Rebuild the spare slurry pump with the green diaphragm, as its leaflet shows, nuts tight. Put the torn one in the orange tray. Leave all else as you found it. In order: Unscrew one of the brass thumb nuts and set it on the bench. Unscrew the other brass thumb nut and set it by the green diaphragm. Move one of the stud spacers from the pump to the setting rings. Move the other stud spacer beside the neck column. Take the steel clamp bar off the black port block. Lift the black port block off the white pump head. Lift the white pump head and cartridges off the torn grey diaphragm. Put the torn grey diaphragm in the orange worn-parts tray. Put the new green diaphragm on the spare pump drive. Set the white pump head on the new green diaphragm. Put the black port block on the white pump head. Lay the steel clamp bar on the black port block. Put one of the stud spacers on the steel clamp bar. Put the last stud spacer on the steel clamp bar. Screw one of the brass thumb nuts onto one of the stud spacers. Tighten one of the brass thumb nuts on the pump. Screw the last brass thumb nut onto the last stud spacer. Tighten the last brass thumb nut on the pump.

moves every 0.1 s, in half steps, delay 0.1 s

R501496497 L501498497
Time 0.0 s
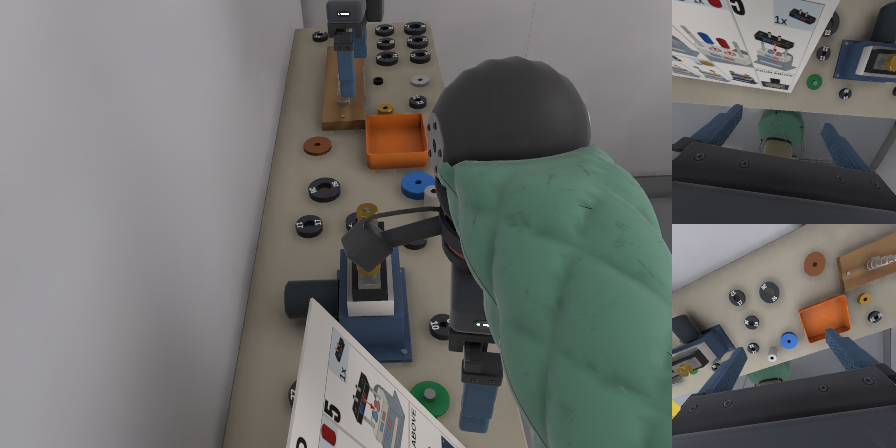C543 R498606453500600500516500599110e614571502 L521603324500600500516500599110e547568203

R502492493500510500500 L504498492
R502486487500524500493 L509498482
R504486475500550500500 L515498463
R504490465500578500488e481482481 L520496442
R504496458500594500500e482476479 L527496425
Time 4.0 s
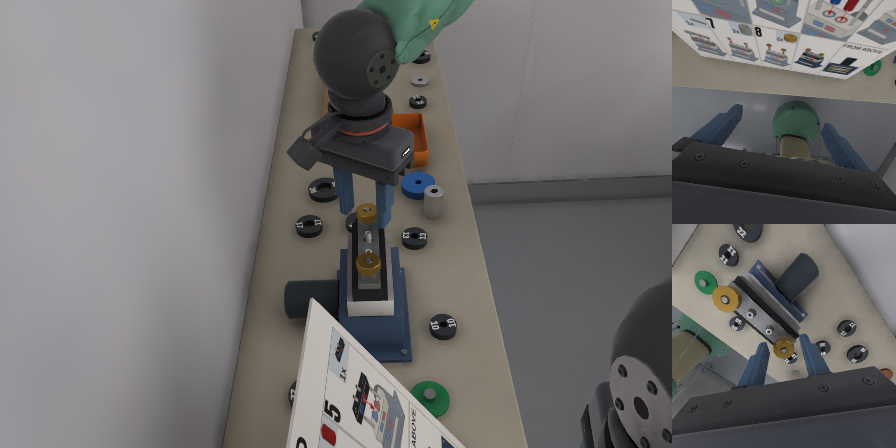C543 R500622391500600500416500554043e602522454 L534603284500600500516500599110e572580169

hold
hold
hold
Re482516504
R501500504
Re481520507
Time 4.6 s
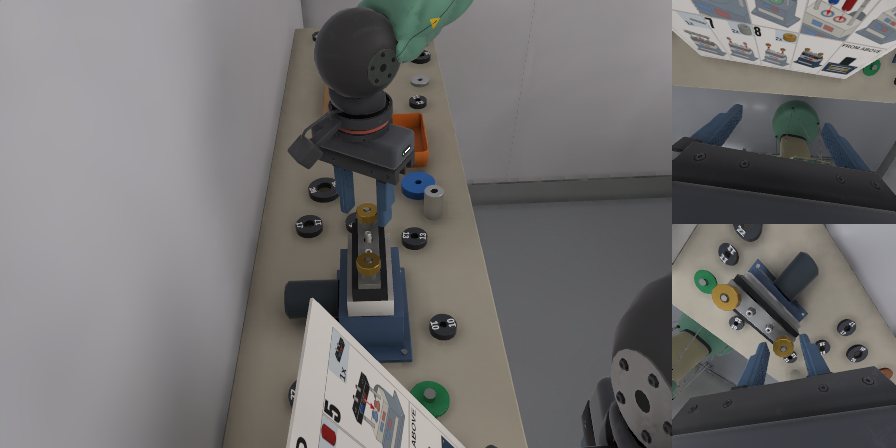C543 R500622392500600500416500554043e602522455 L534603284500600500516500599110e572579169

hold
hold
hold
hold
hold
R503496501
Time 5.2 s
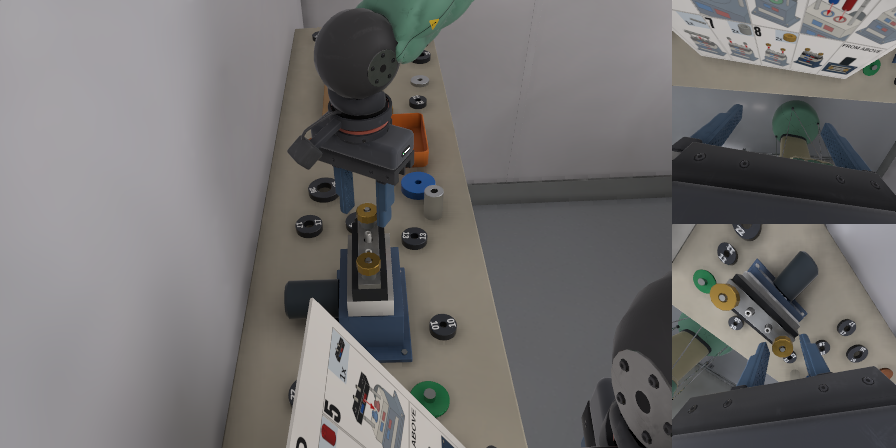C543 R500622392500600500416500554043e601524456 L534603284500600500516500599110e572579169

hold
R504496501
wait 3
R501498502500500500460
R501498502500500500460
R503498501500500500460
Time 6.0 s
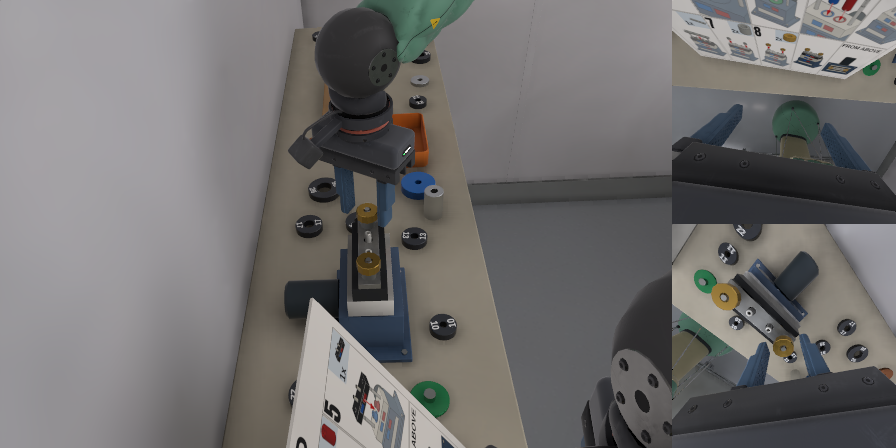C543 R500622392500600500416500554043e601524456 L534603284500600500516500599110e572579169

R503496501500500500470
hold
hold
R501498502500476500500e479532520
R501496502500434500500e470568553
R501496504498404501500
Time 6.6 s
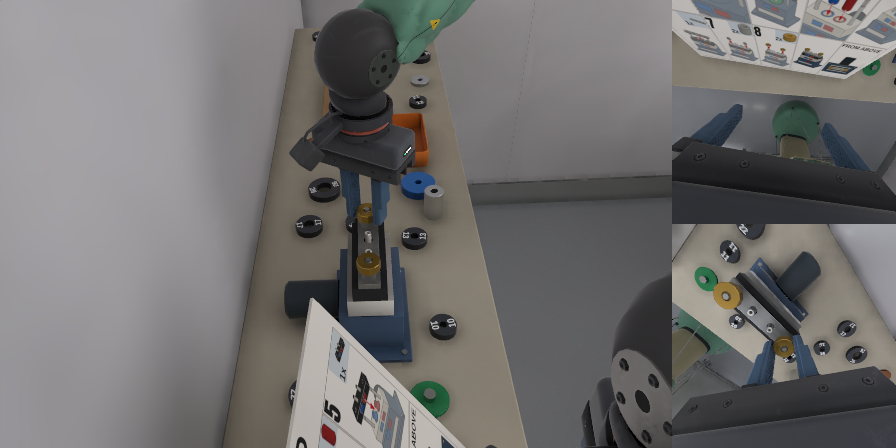C543 R500622392500600501412500548027e601526458 L534603284500600500516500599110e572579169

R501496504498392501500
R499496503498392501500
R499496503498392501500e473552526
R499496503498394501500
R499496503501392502500
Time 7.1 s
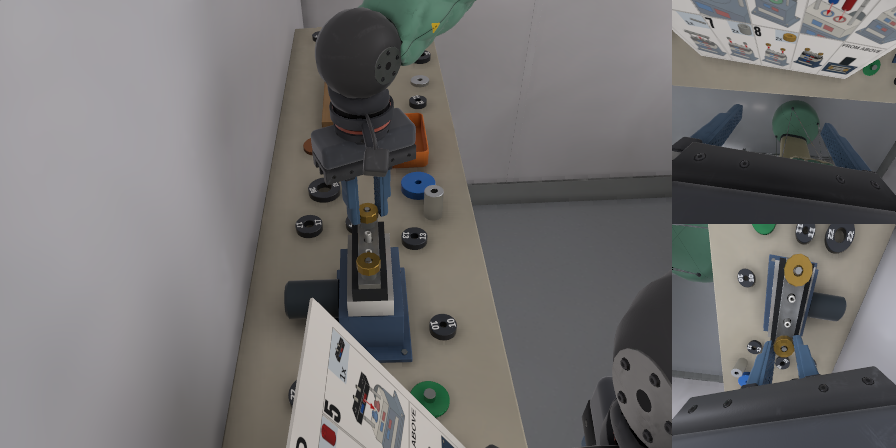C543 R501622392501600500411500455027e596541471 L534603285500600500516500599110e572579169

R499496503501392502500e476546517
R499496503499390503500
R497496503498390501500e479542512
R496496501498392501500
R498496501499390503500
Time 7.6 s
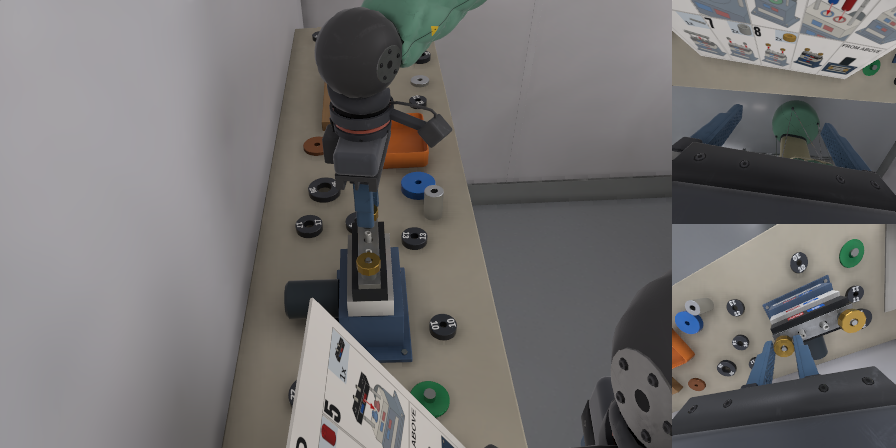C543 R501622392501600500491500400027e593552477 L534603285500600500516500599110e572579169

R498496501499394503500e481542511
R498496501497390503500
R498496501497390503500e484538508
R498496501498392501500
R497496499498392501500e480536503
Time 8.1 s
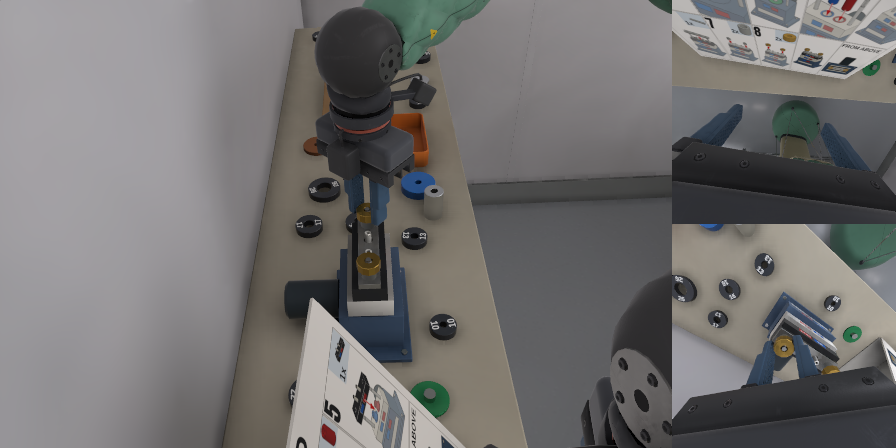C543 R501622392500600501580500440027e590561481 L534603285500600500516500599110e572580169

R497496499498392501500
R499496498498390501500e482534502
R500496500498392501500
R500496500498394501500e484532502
R500496500497392499500e486520496
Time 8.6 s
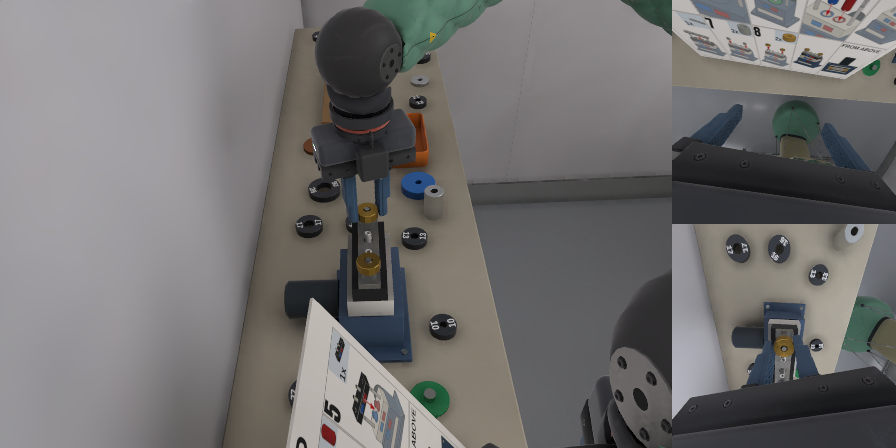C543 R500622392500600501597500526027e588569483 L534603285500600500516500599110e572579169

R500496500500394500500e487514494
R500496500500396500500
R502496499500394500500e484526497
R502496499500390500500
R502496499498390501500e485528499
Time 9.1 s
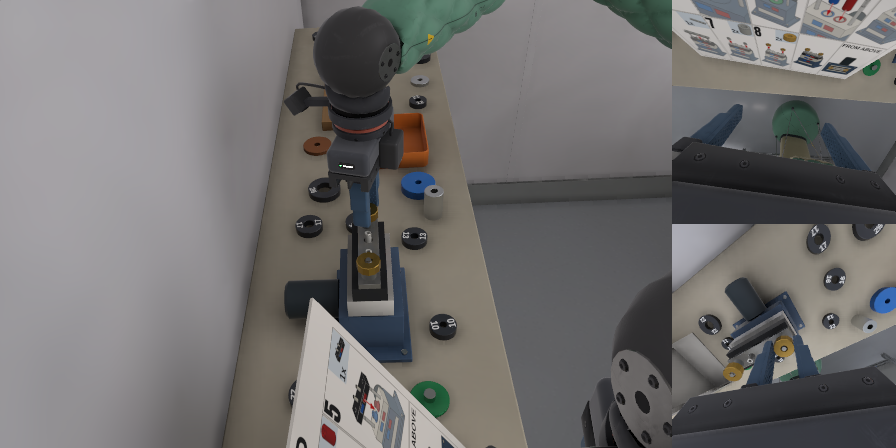C543 R500622392500600500522500598027e587573484 L534603284500600500516500599110e572580169

R503496501498412501510
R501496502500456500507
hold
hold
hold
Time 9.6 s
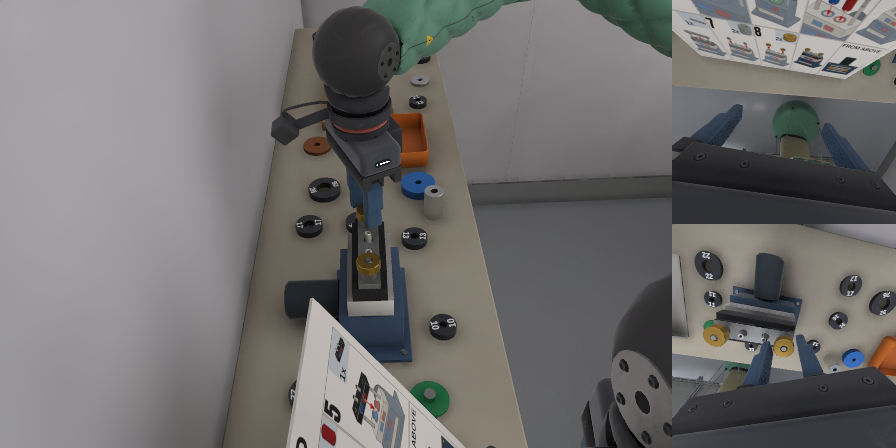C543 R500622392500600501461500592034e585577485 L534603284500600500516500599110e572579169

hold
R504498501498544501500
R504500501501590502500e500486494
R503498501500606500500
R503496501500608500500e498478488
R503498503500608500500
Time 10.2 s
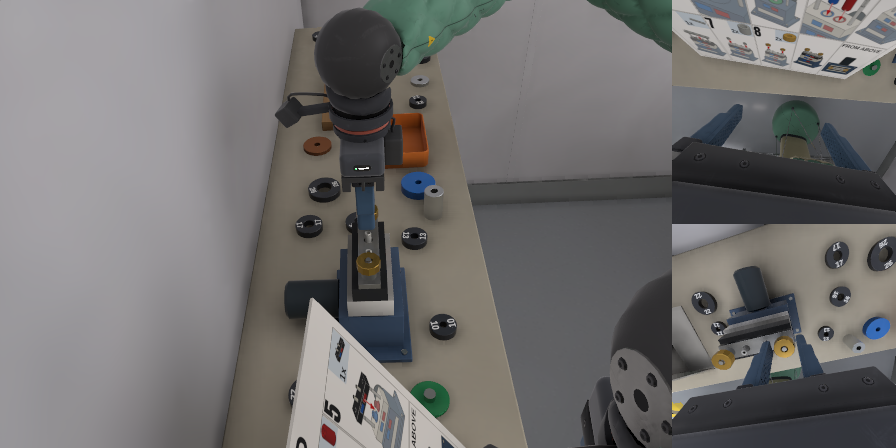C543 R500622392500600500513500599034e586574484 L534603285500600500516500599110e572579169

R503498503500608500500e501480491
R503498501500608500500
R503496501500606500500e500476487
R503496501500610500500
R503496501501606502500
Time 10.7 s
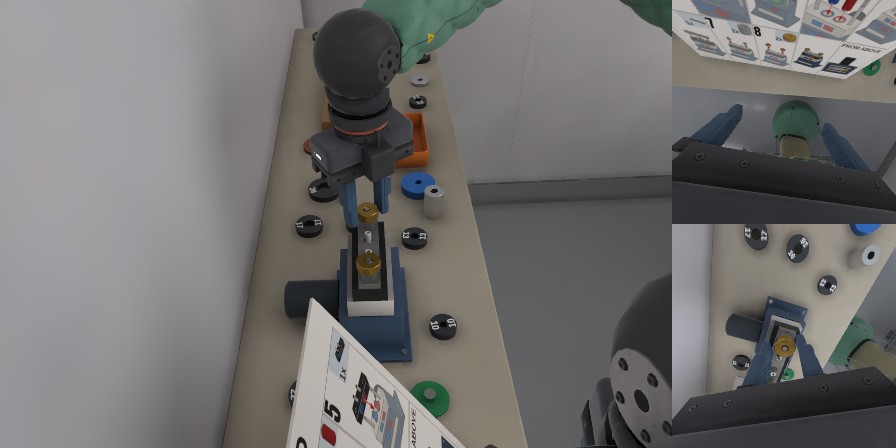C543 R500622392501600500591499541034e588567482 L534603285500600500516500599110e572579169

R503498501501606502500e500478487
R503498503500606500500
R503496501500608500500e500472483
R503498501500606500500
R503496501501608502500e500472481
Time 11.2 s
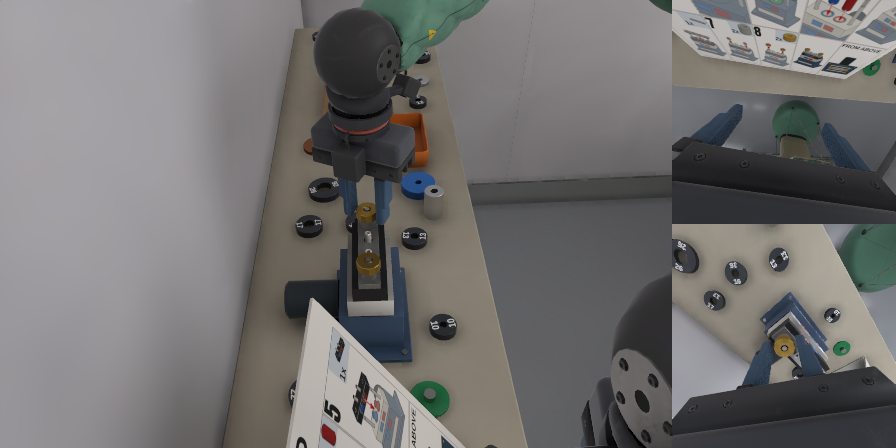C543 R500622392501600500583500444034e591559480 L534603285500600500516500599110e572579169

R503496501500608500500
R503496501500606500500e501470478
R501498504500606500500
R503496501501608502500e501466474
R503496501501608502500
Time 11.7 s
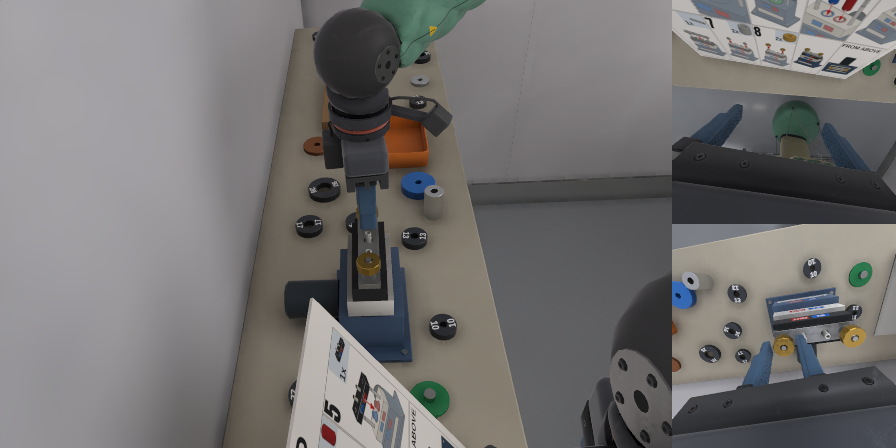C543 R500622392501600500497500400034e594550476 L534603285500600500516500599110e572580169

R503496501500606500500e500464470
R503498501500606500500
R503496501500606500500
R503496501500608500500e499462462
R501498502500608500500
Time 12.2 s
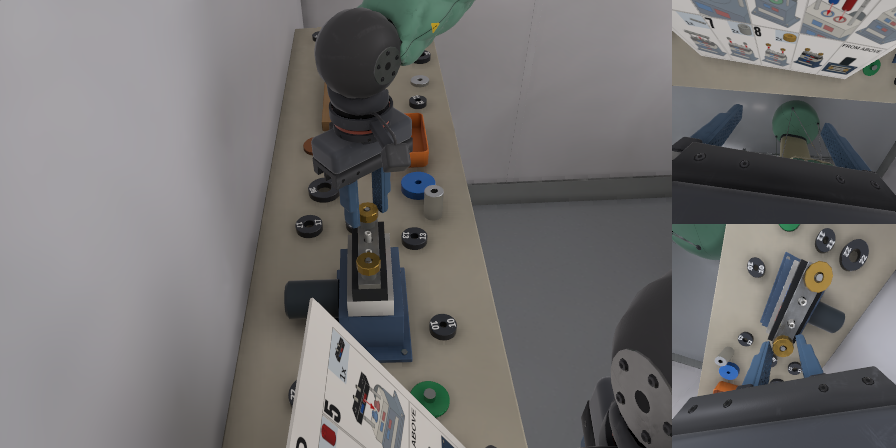C543 R500622392500600500419500441034e597538470 L534603284500600500516500599110e572579169

R503496501500598500500
R503496503500562500500
R503496503500522500500
hold
R503498501500500500466
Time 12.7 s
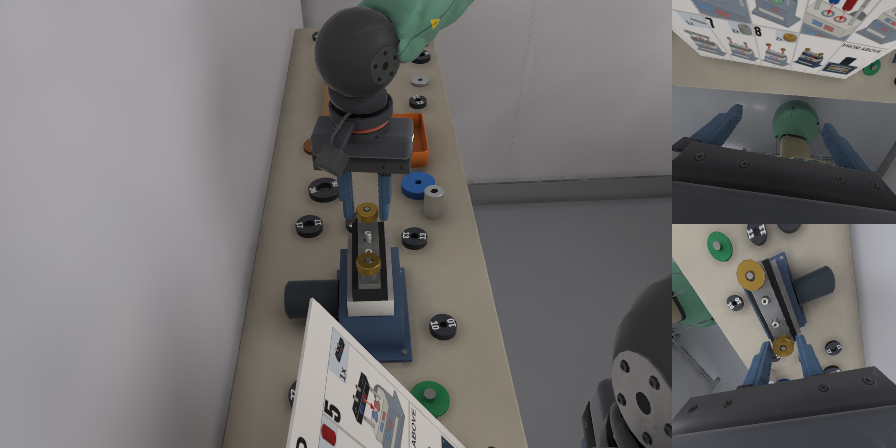C543 R500622392500600500401500516034e600530463 L534603284500600500516500599110e572579169

hold
hold
hold
R501498502501492502500
R501498502501452502500e482524509
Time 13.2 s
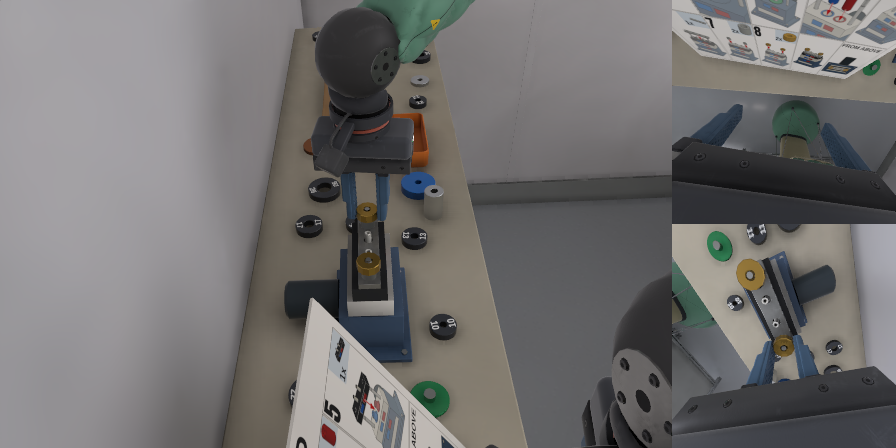C543 R500622392500600500401500517027e599530463 L534603285500600500516500599110e572579169

R500498500498410501500
R500498500498392501500
R501498502498390501500e474554528
R500498500498388501500
R500498500498386501500
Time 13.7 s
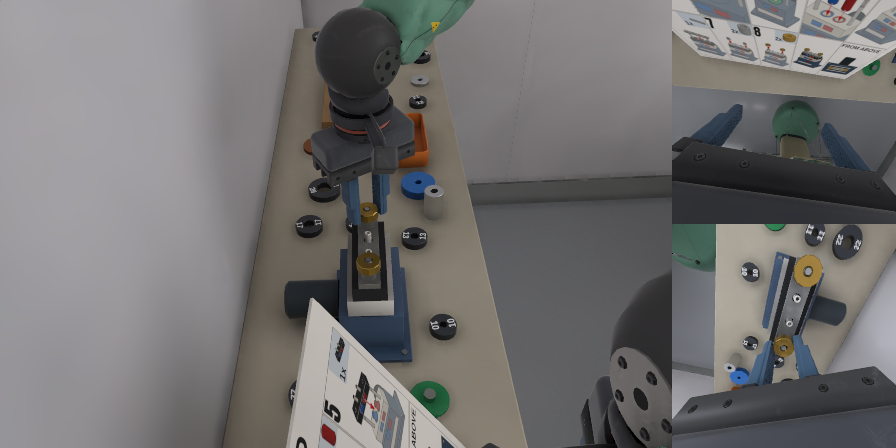C543 R500622392500600500417500445027e597539470 L534603285500600500516500599110e572579169

R501498502498388501500e476550521
R501498502498388501500
R501498502498386501500
R501496502498390501500e479546514
R501496502498388501500
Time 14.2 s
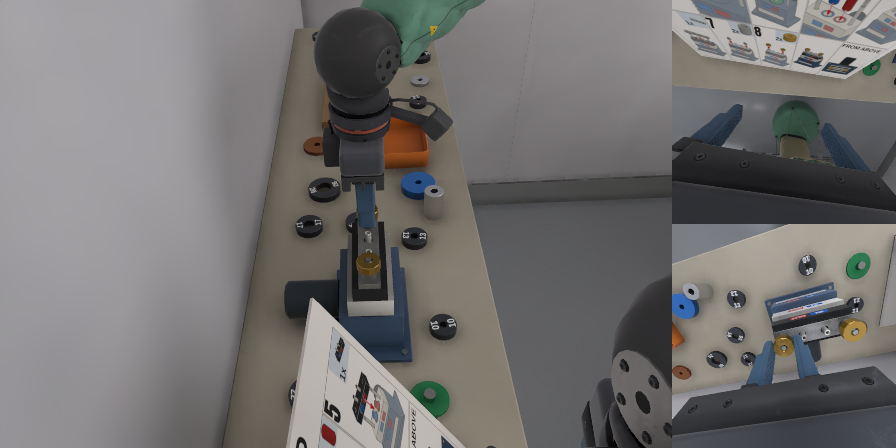C543 R500622392501600500496500400027e593551477 L534603284500600500516500599110e572579169

R501496502498386501500e481542511
R501496502498386501500
R501496502498388501500e480542509
R501496502498386501500
R501496502498388501500e480538505
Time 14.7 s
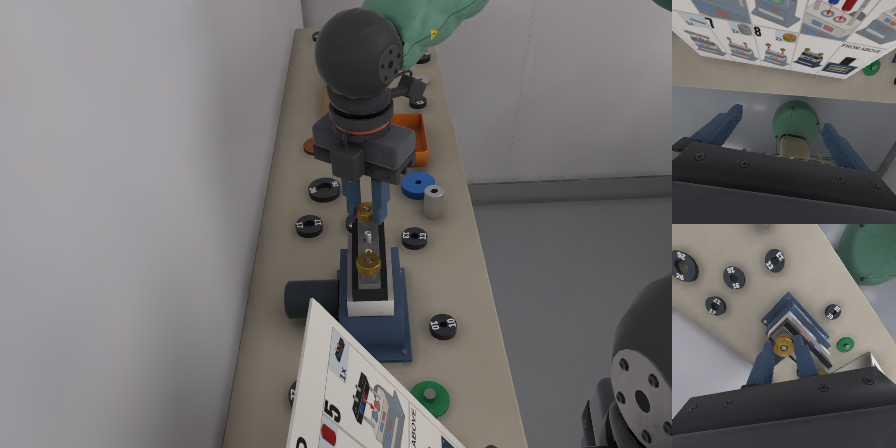C543 R500622392500600501590500456027e591560481 L534603284500600500516500599110e572579169

R501496502497388499500
R501496502499390498500e482536502
R501496502500388500500
R501496502500386500500e484532502
R501496502500386500500
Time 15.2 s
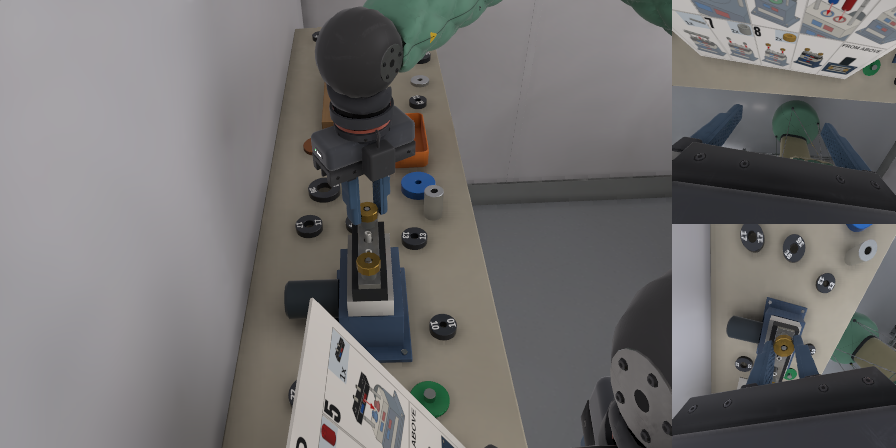C543 R500622392500600500583500555027e588569483 L534603285500600500516500599110e572580169

R501496502500390500500e482530498
R501496502500390500500
R501496502500388500500e485530499
R501496502500388500500
R501496502500396500510e483526495
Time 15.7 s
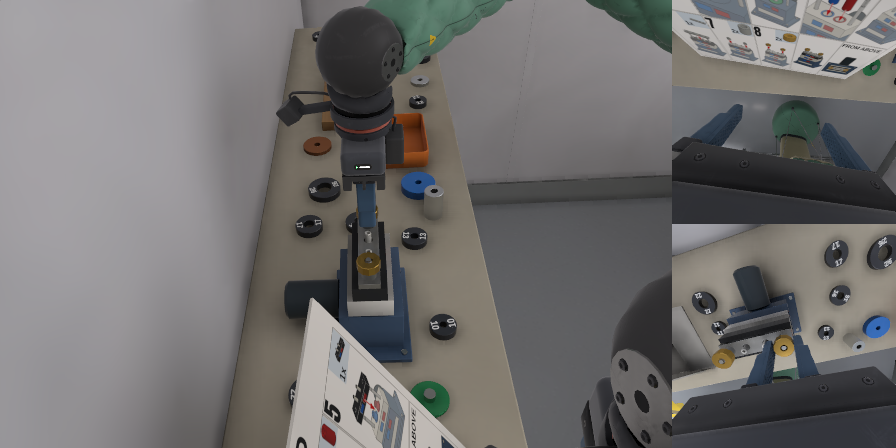C543 R501622392500600500493500600027e586576485 L534603285500600500516500599110e572580169

R501496502500434500507
hold
R503498501
hold
hold
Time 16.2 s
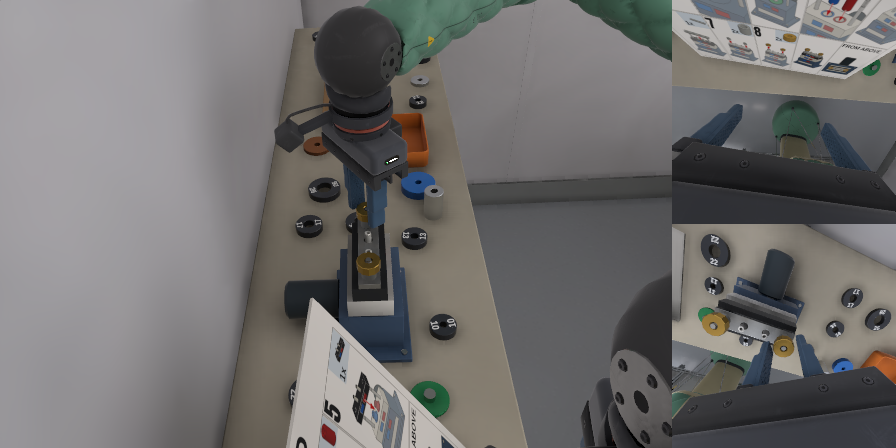C543 R500622392500600501446500584034e585579485 L534603284500600500516500599110e572579169

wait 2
R501496502498546501500
R501496502498592501500e499482492
R503496501500610500500
R504496501500608500500
R503498501500610500500e499482490
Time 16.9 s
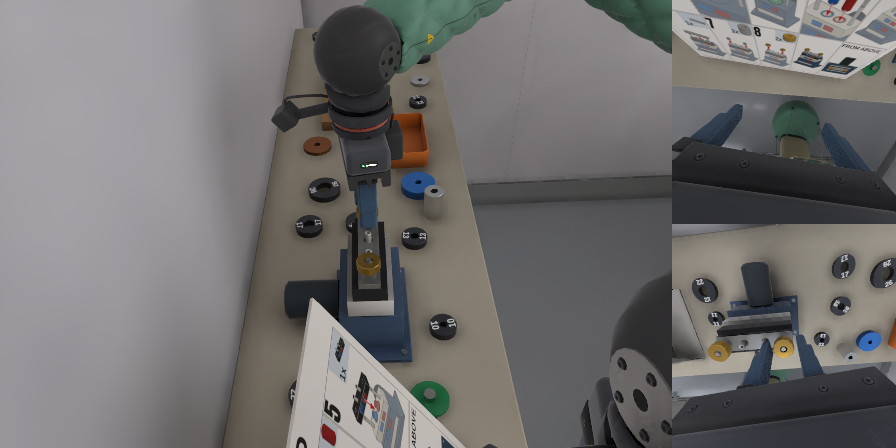C543 R500622392500600500498500600034e586575484 L534603285500600500516500599110e572579169

R501498502500610500500
R503496501500612500500e498478488
R503496503500612500500
R503496503500608500500e500478489
R503498501500608500500
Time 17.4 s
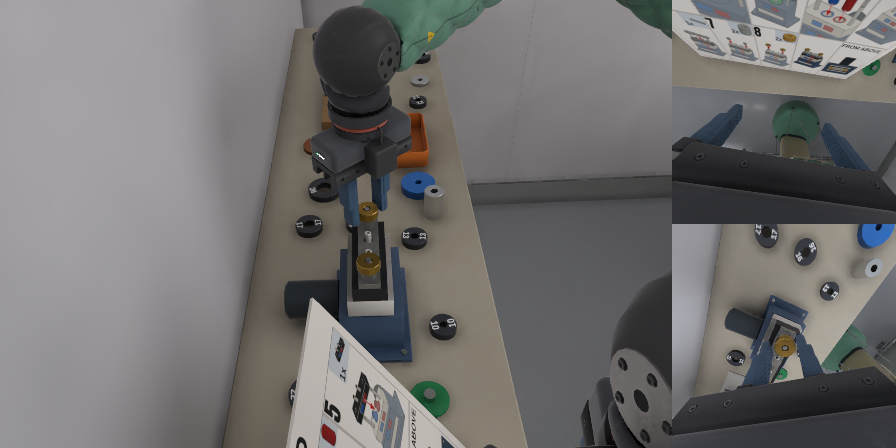C543 R500622392500600500586500551034e588568483 L534603285500600500516500599110e572579169

R503496501500610500500e499476485
R503498501501608502500
R503498501501610502500e501474485
R503498501500610500500
R503496501500612500500e500470481
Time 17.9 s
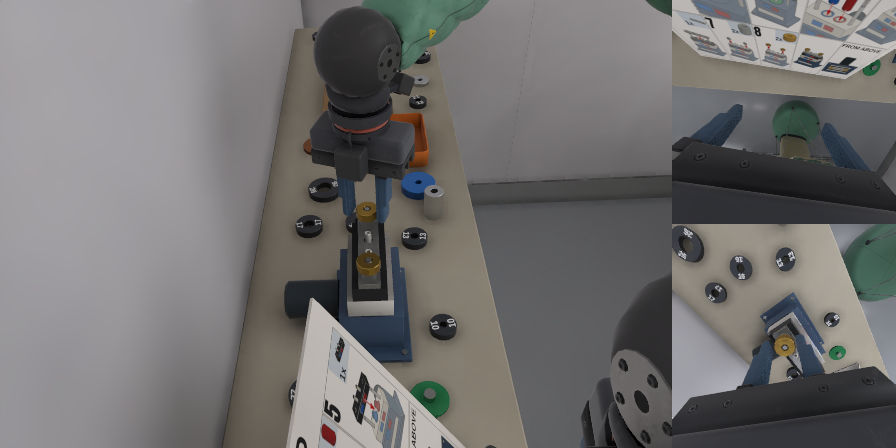C543 R500622392500600500588500453034e591560481 L534603285500600500516500599110e572579169

R503496501500612500500
R503496501500610500500e502470480
R503498503501608502500
R503496503501610502500e502466476
R503496501500612500500
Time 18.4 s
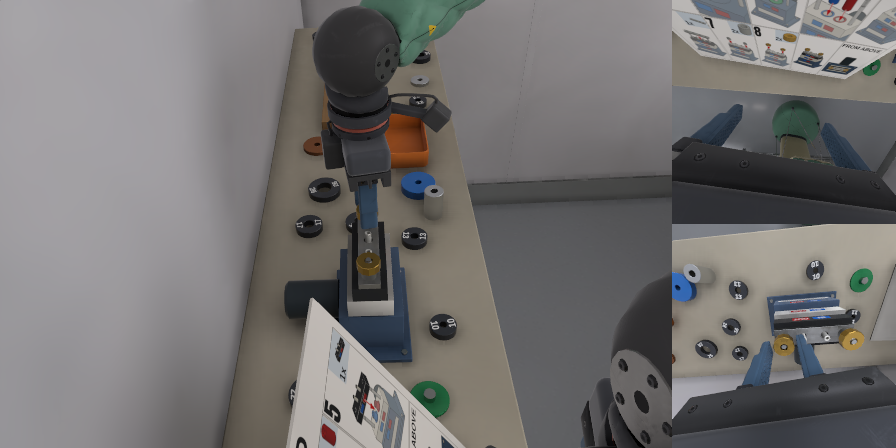C543 R500622392501600500513500401034e593551477 L534603284500600500516500599110e572579169

R503496501500610500500e500466470
R501498502500612500500
R503496501500610500500e501462466
R503496501500602500500
R503496501500564500500
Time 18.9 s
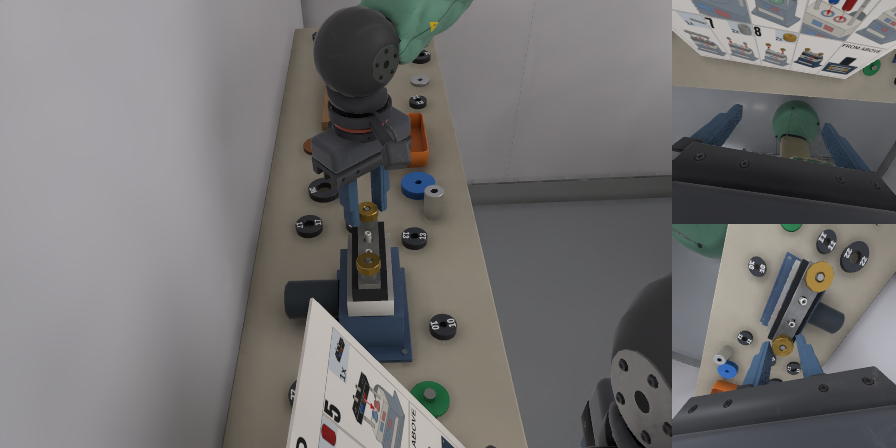C543 R500622392500600500421500439034e597539470 L534603284500600500516500599110e572579169

hold
R503498503500502500500
R503498503500500500466
hold
hold
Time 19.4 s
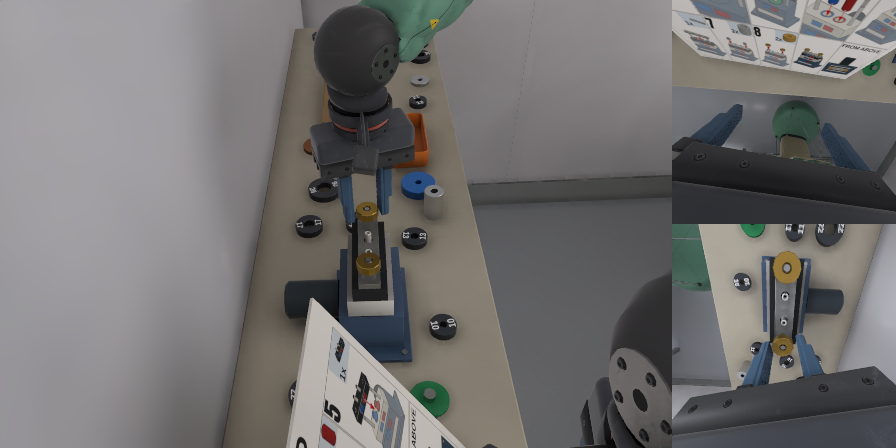C543 R500622392500600500403500474034e598536468 L534603285500600500516500599110e572579169

hold
R500498500501492502500
R500498500501452502500
R500498500498410501500e477542519
R500498500498392501500
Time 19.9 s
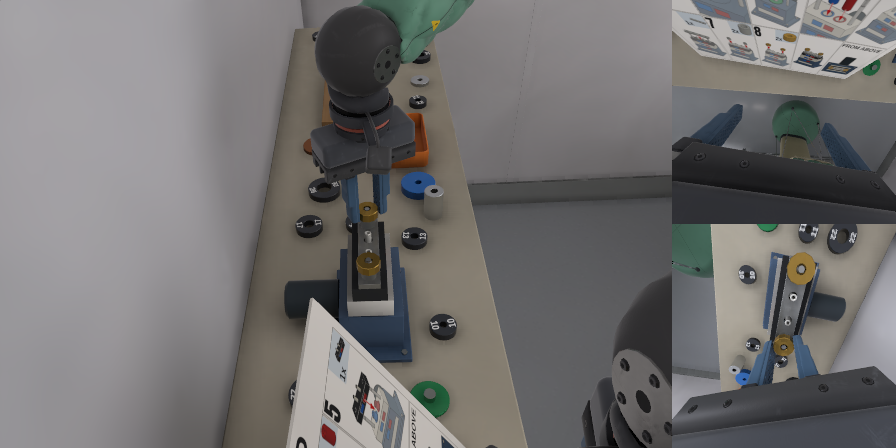C543 R500622392500600501413500451026e597538469 L534603284500600500516500599110e572579169

R500498500498390501500
R501498502498388501500e476552521
R501498502498386501500
R501498502499390503500e477546514
R501496502498390501500
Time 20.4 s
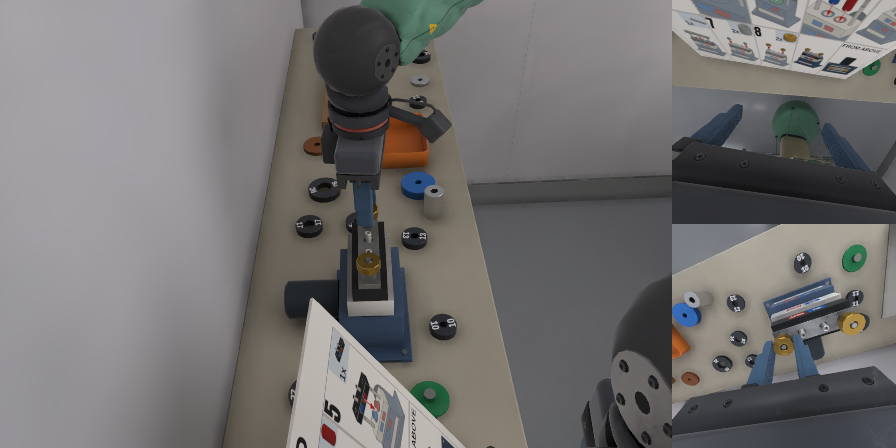C543 R500622392501600500498500400026e594549476 L534603284500600500516500599110e572579169

R501496502498388501500e479544512
R501496502498388501500
R501496502498386501500e480542509
R501496504498390501500
R501496504498388501500e481540507
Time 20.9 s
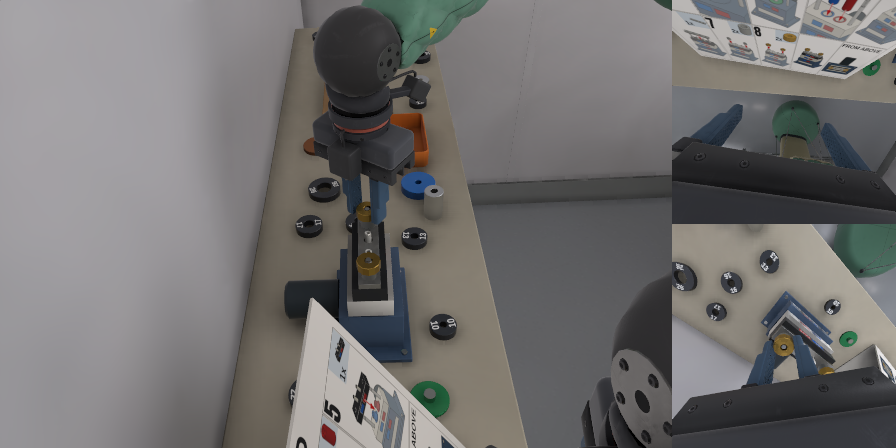C543 R500622392500600501585500447026e591559480 L534603284500600500516500599110e572579169

R501496504498388501500
R499496504498390501500e482536504
R499496504500390500500
R499496504500386500500e481534500
R499496504500386500500
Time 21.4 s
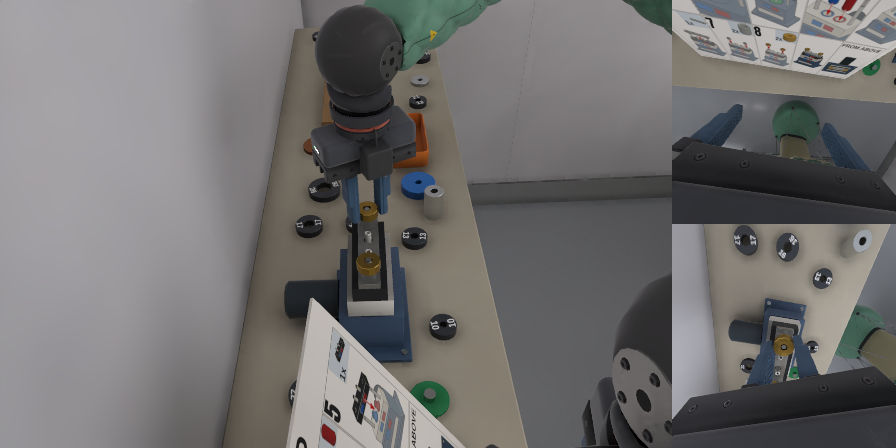C543 R501622392500600500588500548026e589567483 L534603284500600500516500599110e572579169

R499496504500390500500e483530500
R499496503501388502500
R499496503501386502500e484528497
R499496503501390502500
R499496503501390502500e484528497
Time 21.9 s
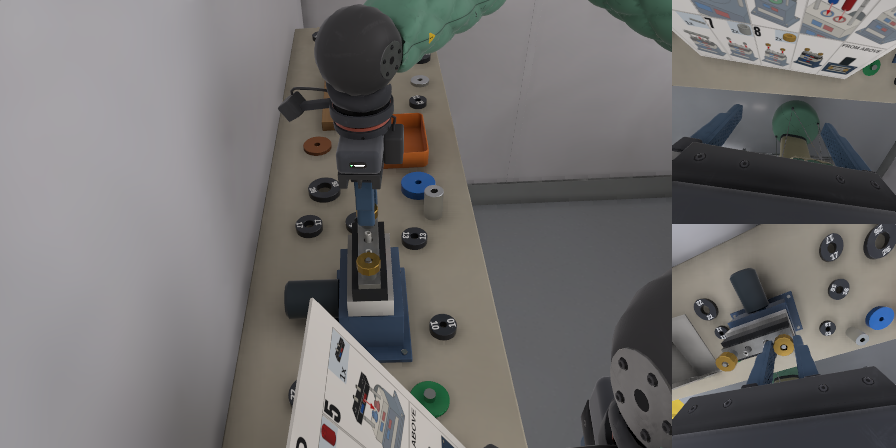C543 R501621392501600500502500600026e586575484 L534603285500600500516500599110e572579169

R499496503498398501510
R499496503499434503508
hold
hold
R503498501500500500500
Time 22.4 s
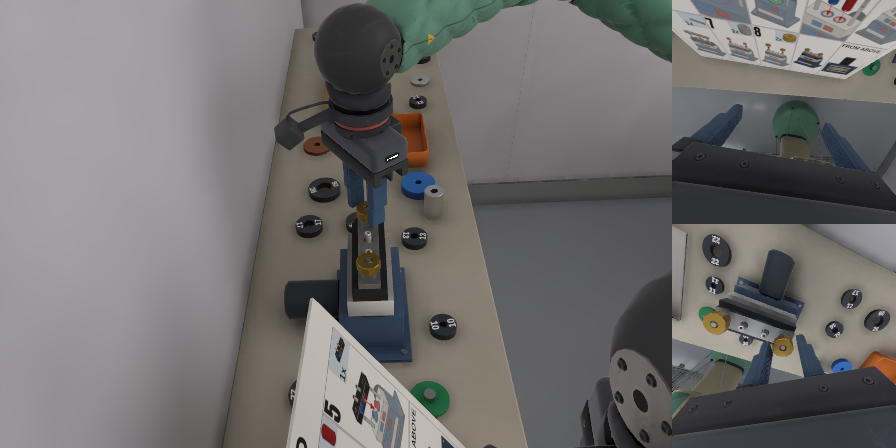C543 R500621392500600500445500584034e585579485 L534603285500600500516500599110e572579169

hold
hold
R503498501
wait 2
R503498501500546500500e495490491
R503498501500592500500
R503494501500608500500e499480490
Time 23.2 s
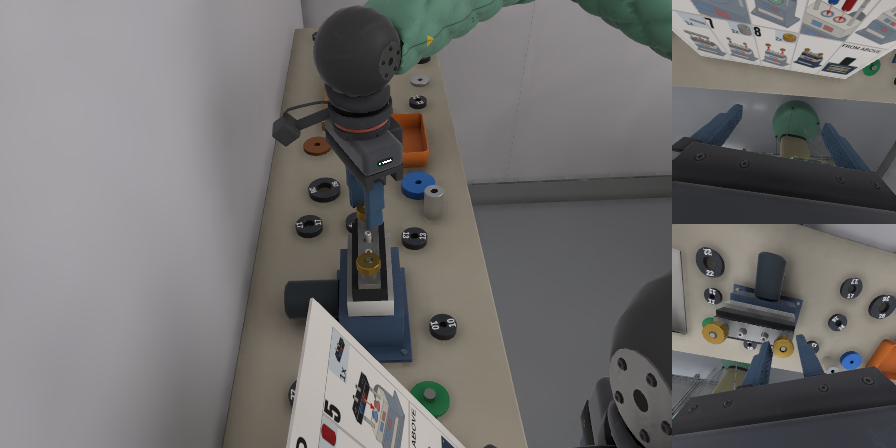C543 R500622392500600500467500594034e585578485 L534603285500600500516500599110e572579169

R503498501500610500500
R503496501500610500500e499480490
R503496501500608500500
R503496501501610502500e500478489
R503498501501612502500
